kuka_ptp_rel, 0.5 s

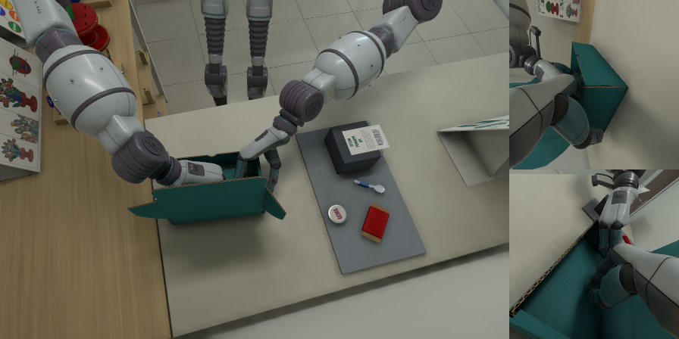R joints 79 27 -88 67 110 -50 -83, 777 -26 845, 23 6 -97, -22 98 1, 0, tips 20 50 152, 30 64 154, 6 63 154. L joints 49 41 -58 99 32 -33 -37, 749 109 862, 72 13 -68, -19 98 0, 34, tips 21 -31 153, 30 -85 155, 5 -85 155. Torso joints 546. Base. Camera 1036 75 1633, -40 2 -92, -4 100 4

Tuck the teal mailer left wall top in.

R: PTP_REL {A1 -0.24, A2 -0.15, A3 0.02, A4 -0.35, A5 0.13, A6 -0.05, A7 -0.25}
L: PTP_REL {A1 3.61, A2 1.95, A3 1.77, A4 4.91, A5 5.97, A6 -8.01, A7 5.38}
L: GRIP(43.5)
L: SET_thumb({thumb_x 0.8, thumb_y 4.6, thumb_z -0.1})
L: SET_index({index_x 0.0, index_y -4.7, index_z 0.0})
L: SET_middle({middle_x 0.0, middle_y -4.4, middle_z 0.0})
SET_torso({t1 0.9})
